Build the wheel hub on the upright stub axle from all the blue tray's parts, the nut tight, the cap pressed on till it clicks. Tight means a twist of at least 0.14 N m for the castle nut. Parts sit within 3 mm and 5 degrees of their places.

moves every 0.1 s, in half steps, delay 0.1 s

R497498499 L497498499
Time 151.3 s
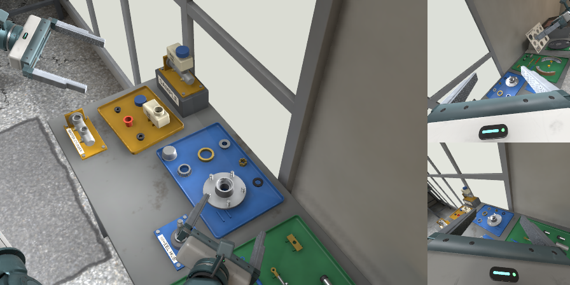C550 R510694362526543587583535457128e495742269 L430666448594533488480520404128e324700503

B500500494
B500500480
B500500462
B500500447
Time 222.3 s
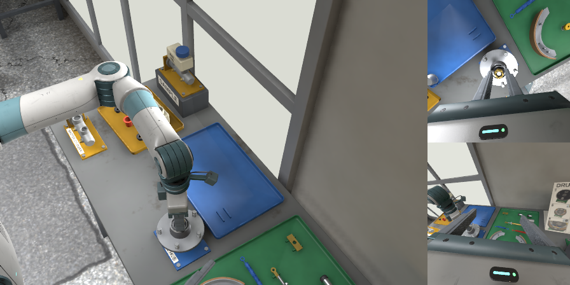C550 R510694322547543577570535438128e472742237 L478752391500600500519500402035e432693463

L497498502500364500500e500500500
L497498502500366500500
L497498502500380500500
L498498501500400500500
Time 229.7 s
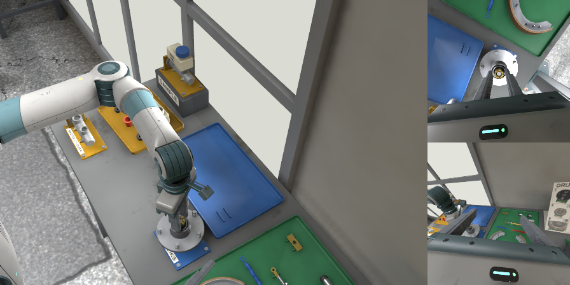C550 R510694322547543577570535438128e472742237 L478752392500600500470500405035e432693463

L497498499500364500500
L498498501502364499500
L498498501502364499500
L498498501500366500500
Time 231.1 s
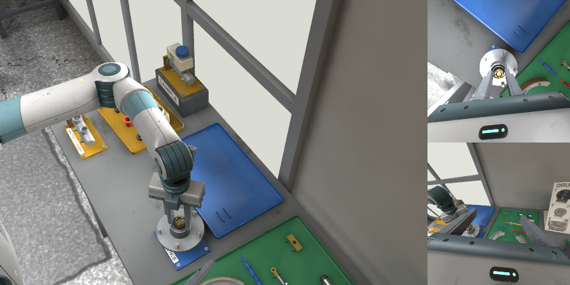C550 R510694322547543577570535438128e472742237 L478752391500600500597500476035e432694462

hold
hold
hold
hold
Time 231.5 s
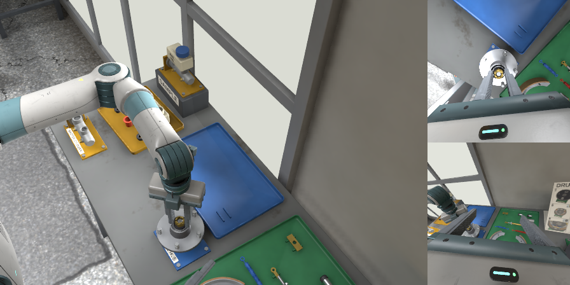C550 R510694322547543577570535438128e472742237 L478752391500600500597500477023e432694462

hold
L497498502502506499500
L497498502502532499500
L497498502500564500490
L497498502500598500500
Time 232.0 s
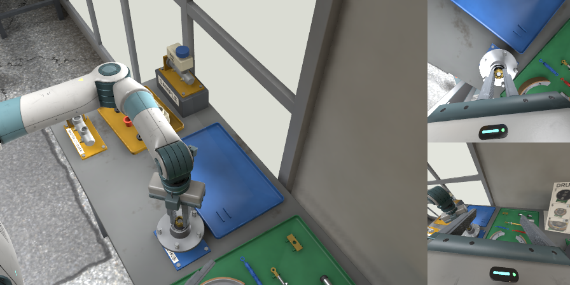C550 R510694322547543577570535438128e472742237 L478752391500600500596500472023e432694462

L497498502500618500500
L497498502500630500500
L496498501500634500500
L496498501500636500500
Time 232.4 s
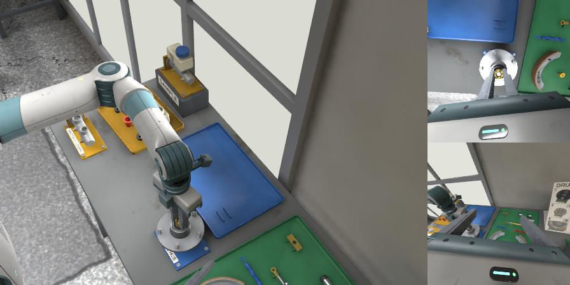C550 R510694322547543577570535438128e472742237 L478752391500600500562500422023e432693462

L496498501500636500500
L496498501500636500500
L497498502500636500500
L497498502500636500500
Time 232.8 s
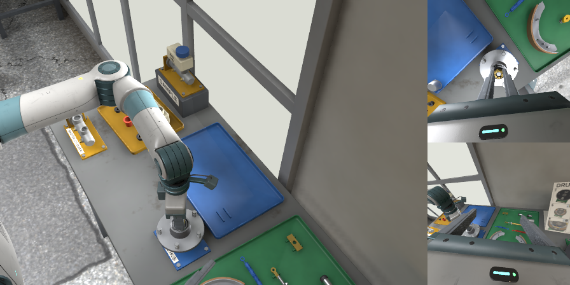C550 R510694322547543577570535438128e472742237 L478752391500600500489500401023e432692462

L497498502500638500500
L497498502500638500500
L497498502500636500500
L497498502500636500500
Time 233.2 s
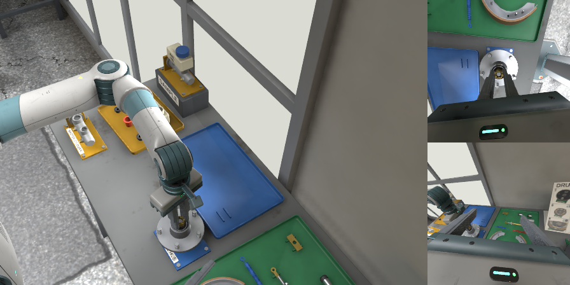C550 R510694322547543577570535438128e472742237 L478752391500600500422500437023e432692463

L497498502500636500500
L497498502501636502500
L497498502501636502500
L497498502500636500500
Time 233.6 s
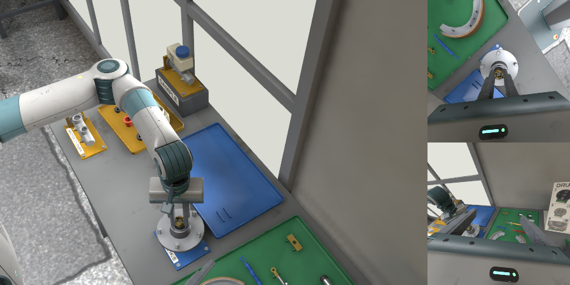C550 R510694322547543577570535438128e472742237 L478752391500600500401500511023e432691463

L497498502500636500500
L497498502500636500500
L497498502500636500500
L497498502500638500500
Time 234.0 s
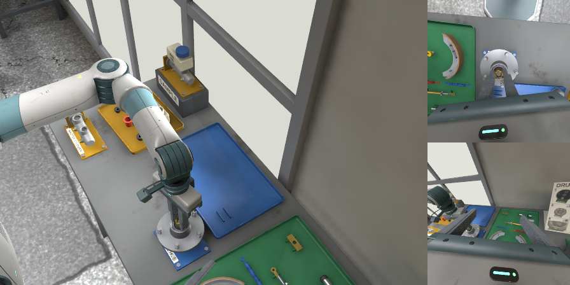C550 R510694322547543577570535438128e472742237 L478752391500600499445500583023e432691463

L497498502502638499500
L497498502502636499500
L497498502502634499500
L497498502500620500500
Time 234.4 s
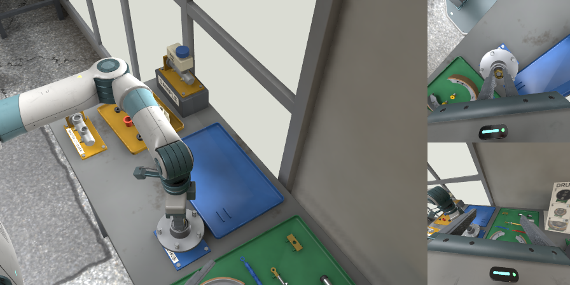C550 R510694322547543577570535438128e472742237 L478752391500600500511500599023e432691463

L497498502500600500500
L497498502500564500500
L497498502502534499500
hold
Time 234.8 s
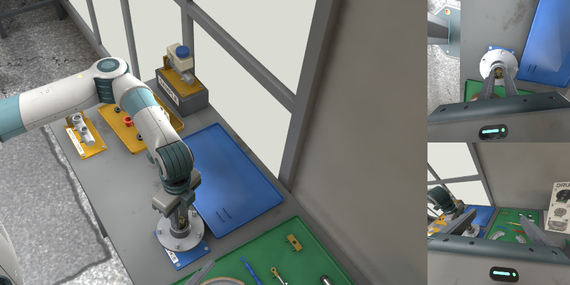C550 R510694322547543577570535438128e472742237 L478752391500600500565500576023e432690463

hold
hold
L497498502500498500512
hold
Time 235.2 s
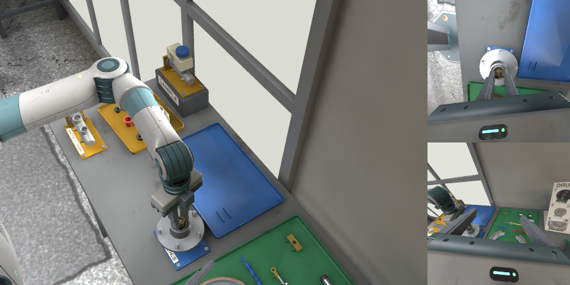C550 R510694322547543577570535438128e472742237 L478752391500600500569500572023e432690463

hold
hold
L499498498502494499500
L497498499500468500500
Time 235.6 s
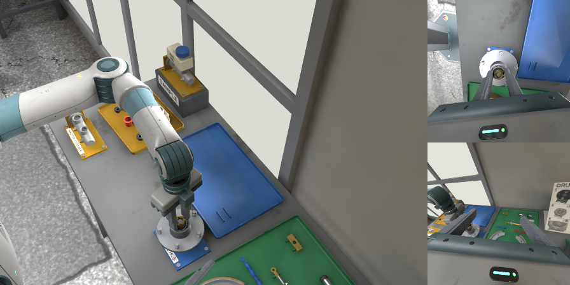C550 R510694322547543577570535438128e472742237 L478752392499600500569500572035e432690463

L497498499500436500500
L496498501500404500500
L498498501500382500500
L497498499500370500500
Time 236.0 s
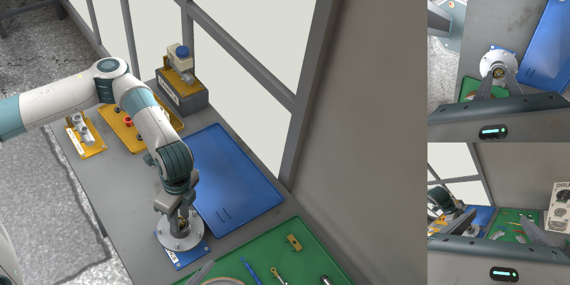C550 R510694322547543577570535438128e472742237 L478752392499600500545500589035e432690463

L497498499500364500500
L497498499500364500500
L498498501500364500500
L498498501500364500500
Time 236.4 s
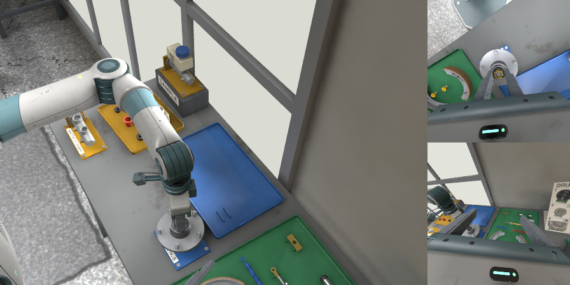C550 R510694322547543577570535438128e472742237 L478752391499600500472500596035e432691462

L497498502502364499500
L496498501502364499500
L496498501500364500500
L497500499499364498500
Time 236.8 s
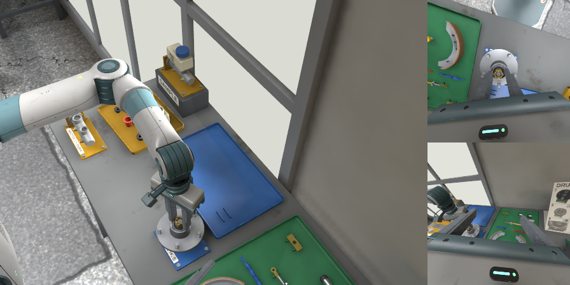C550 R510694322547543577570535438128e472742237 L478752392500600500412500548035e432691462

L498500501499364498500
L498500501500364500500
L497498502500364500500
L496498501500364500500
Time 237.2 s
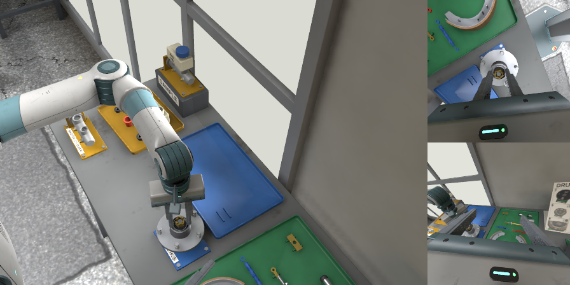C550 R510694322547543577570535438128e472742237 L478752391500600500404500472035e432692463

L496498501500364500500
L497498499500362500500
L498498501500362500500
L498498501500364500500
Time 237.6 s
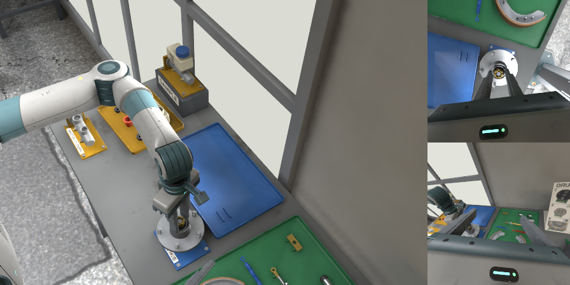C550 R510694322547543577570535438128e472742237 L478752391500600500452500412035e432693463

L498498501502364499500
L498498501502364499500
L497498499502364499500
L497498499500364500500
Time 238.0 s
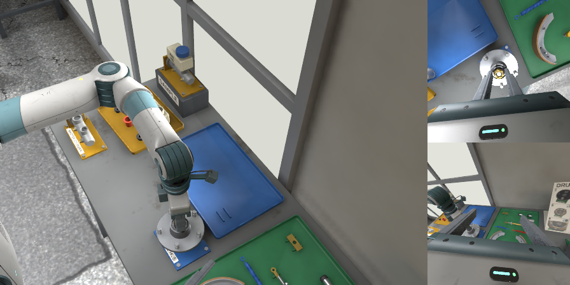C550 R510694322547543577570535438128e472742237 L478752392500600500528500404035e432693462

L496498501500366500500
L497498502500380500500
L497498502500400500500
L498498501500436500500
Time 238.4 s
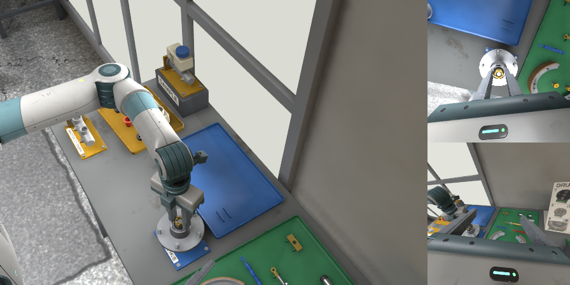C550 R510694322547543577570535438128e472742237 L478752391500600500586500450035e432694462

L497498499500466500500
hold
hold
hold
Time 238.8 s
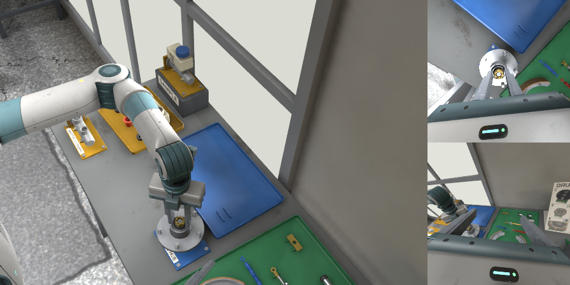C550 R510694322547543577570535438128e472742237 L478752391500600500597500477035e432695462

hold
L497498502500500500481
hold
hold
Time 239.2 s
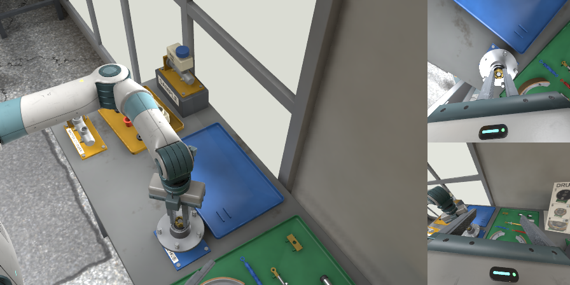C550 R510694322547543577570535438128e472742237 L478752391499600500597501477023e432695462

hold
L497498502499518498500
L497498502500548500490
L497498502502582499500
L497498502500610500500
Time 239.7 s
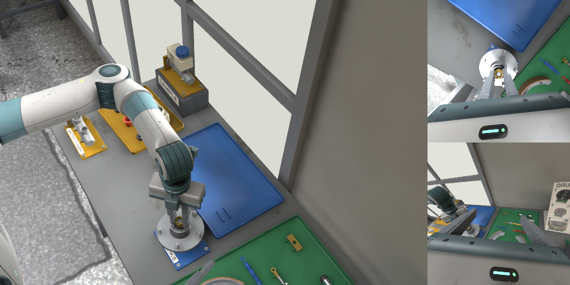C550 R510694322547543577570535438128e472742237 L478752391500600500595500468023e432695462

L497498502499626498500
L497498502499634498500
L497498502499636498500
L497498502499636498500
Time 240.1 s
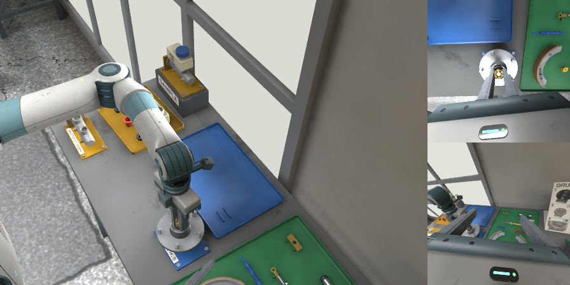C550 R510694322547543577570535438128e472742237 L478752391500600500555500416023e432694462

L497498502499636498500
L497498502500636500500
L497498502500638500500
L497498502500638500500
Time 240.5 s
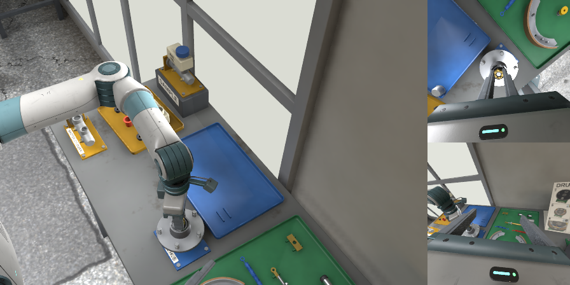C550 R510694322547543577570535438128e472742237 L478752391500600500480500402023e432693462

L497498502500638500500
L497498502500636500500
L497498502500636500500
L497498502500636500500
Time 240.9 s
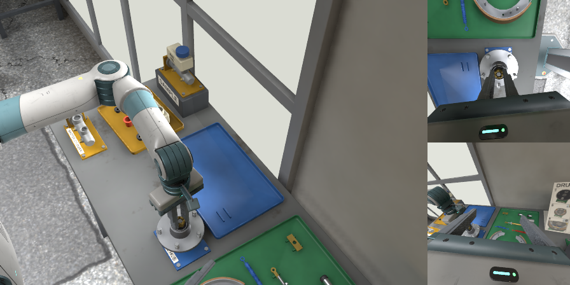C550 R510694322547543577570535438128e472742237 L478752391500600500416500445023e432692463

L497498502500636500500
L497498502500636500500
L497498502500636500500
L497498502501638502500
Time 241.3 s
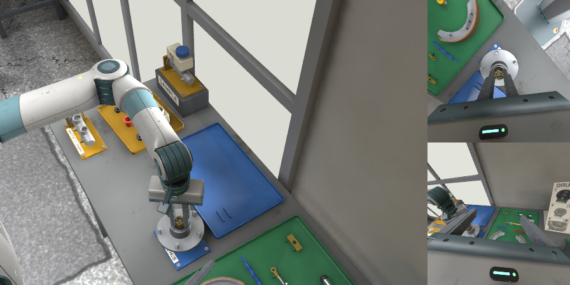C550 R510694322547543577570535438128e472742237 L478753391500600500402500520023e432692463

L497498502501638502500
L497498502501636502500
L497498502501636502500
L497498502501636502500
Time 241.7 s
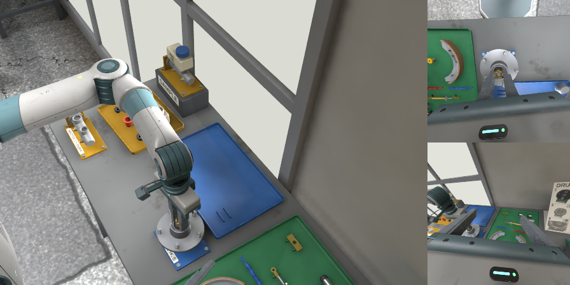C550 R510694322547543577570535438128e472742237 L478753391500600500445500584023e432691463

L497498502500636500500
L497498502500636500500
L497498502500628500500
L497498502502612499500
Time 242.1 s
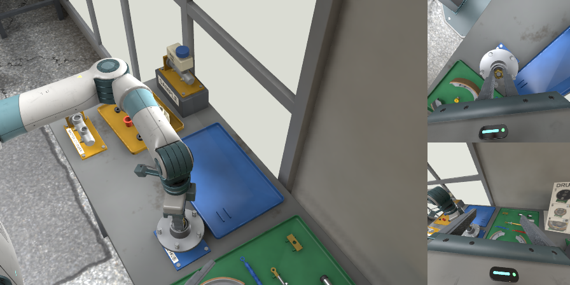C550 R510694322547543577570535438128e472742237 L478753391500600499520501598023e432691463

L497498502502584499500
hold
hold
L497498502500506500500
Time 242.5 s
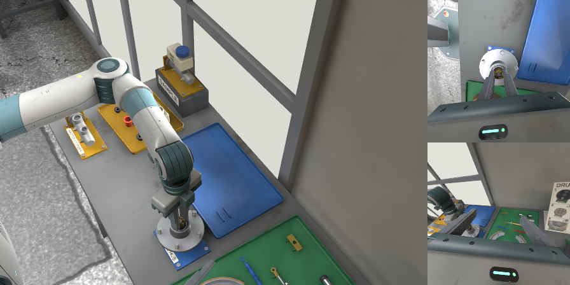C550 R510694322547543577570535438128e472742237 L478753391500600500567500574023e432691463

hold
hold
hold
L497498502502498499512
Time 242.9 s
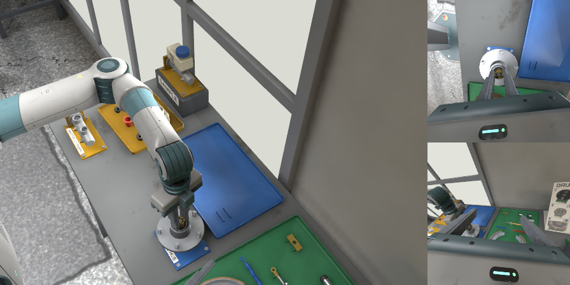C550 R510694322547543577570535438128e472742237 L478753391500600499569500572023e432691463

hold
hold
L497498499500500500500
L497498499500496500500
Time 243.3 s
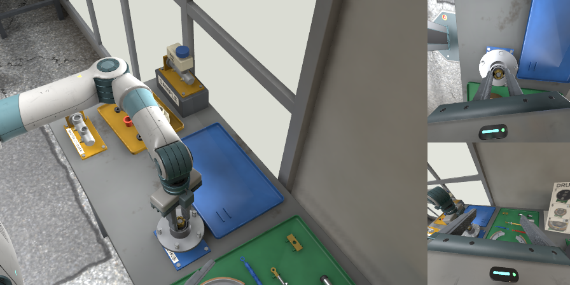C550 R510694322547543577570535438128e472742237 L478753392500600500569500572035e432690463

L497498499500468500500
L497498499500436500500
L497498499500402500500
L497498499500382500500
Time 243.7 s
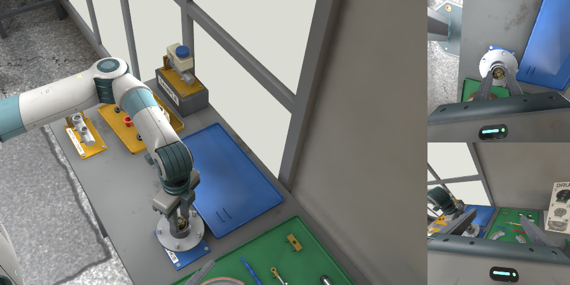C550 R510694322547543577570535438128e472742237 L478753392500600500552500585035e432690463

L498498501500370500500
L498498501500366500500
L498498501500364500500
L496498501500364500500
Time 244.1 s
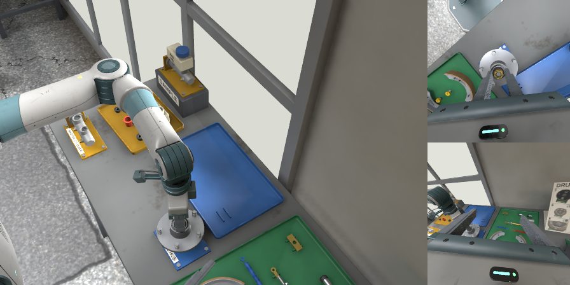C550 R510694322547543577570535438128e472742237 L478753392500600500481500598035e432691462

L496498501499364498500
L496498501499364498500
L498500501500364500500
L498500501500362500500
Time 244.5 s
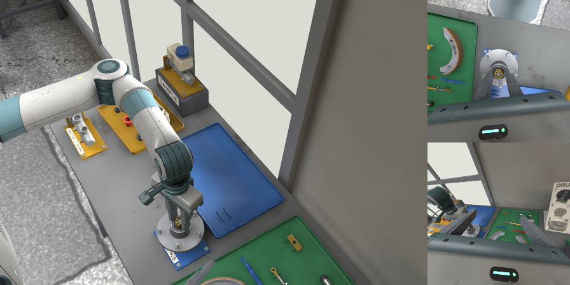C550 R510694322547543577570535438128e472742237 L478753391500600500412500548035e432692463

L498500501500362500500
L497498499500364500500
L496498501500364500500
L496498501500364500500
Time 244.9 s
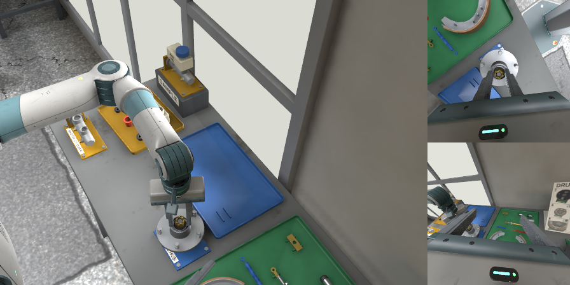C550 R510694322547543577570535438128e472742237 L478753391500600500402500481035e432692462

L496498501500364500500
L498498501500364500500
L498498501502364499500
L498498501502364499500
